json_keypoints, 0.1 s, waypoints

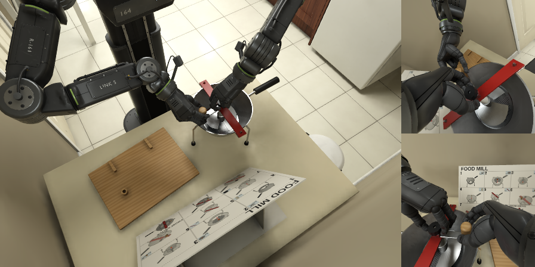R 460 -7 183, 16 65 -75, 97 -24 0, 26, tips 13 18 105, 20 55 105, 5 58 105, -8 36 47, -19 35 43. L 460 64 178, 0 2 -100, 4 100 2, 29, tips 16 -19 104, 21 -61 105, 5 -59 104, -9 -36 47, -18 -35 42. Base. Camera 827 -235 857, -41 24 -88, 53 85 -1
{"right": {"points": [441.1, -84.3, 272.5, 437.5, -1.3, 182.9, 482.1, -12.2, 182.9], "thumb": [12.7, 18.0, 104.8], "index": [20.0, 55.1, 105.1], "middle": [5.0, 58.0, 105.4], "ring": [-8.2, 35.7, 47.0], "little": [-18.6, 35.0, 43.1]}, "left": {"points": [460.2, 61.0, 298.4, 461.5, 88.0, 179.0, 459.4, 39.5, 177.9], "thumb": [16.3, -18.7, 103.8], "index": [20.8, -60.8, 105.1], "middle": [4.7, -59.1, 104.2], "ring": [-8.6, -36.1, 46.9], "little": [-18.3, -35.4, 42.4]}, "base": [0.0, 0.0, 0.000]}

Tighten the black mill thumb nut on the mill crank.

{"right": {"points": [441.1, -84.8, 272.6, 436.2, -1.6, 183.0, 482.4, -12.4, 183.0], "thumb": [12.8, 18.4, 104.8], "index": [20.0, 58.5, 105.1], "middle": [4.9, 58.7, 105.4], "ring": [-8.2, 33.7, 53.0], "little": [-17.6, 33.1, 47.1]}, "left": {"points": [459.8, 61.8, 300.5, 447.0, 83.2, 180.6, 471.9, 40.9, 180.4], "thumb": [15.1, -17.6, 104.3], "index": [20.9, -61.5, 104.9], "middle": [4.7, -59.6, 104.0], "ring": [-8.6, -34.1, 49.9], "little": [-18.3, -34.4, 45.4]}}
